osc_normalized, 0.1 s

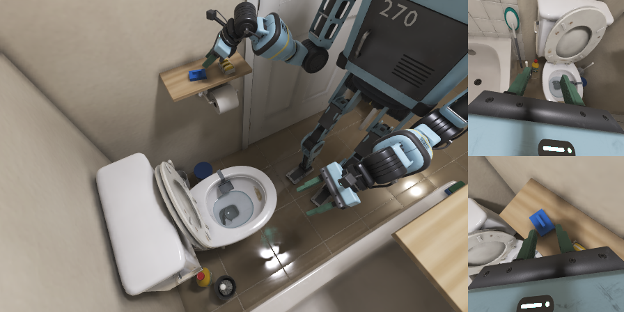R 420 -471 951, 41 -51 -76, -78 -63 0, 38. L 521 112 883, 70 -33 -64, -43 -90 -1, 60. Base. Camera 806 150 1505, -31 -39 -87, -77 64 -1

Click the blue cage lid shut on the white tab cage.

[0.019, -0.007, 0.003, -0.010, -0.001, 0.061, 0.31, 0.000, 0.000, 0.000, 0.000, 0.000, 0.000, -0.09, 0.000, 0.000, 0.000]
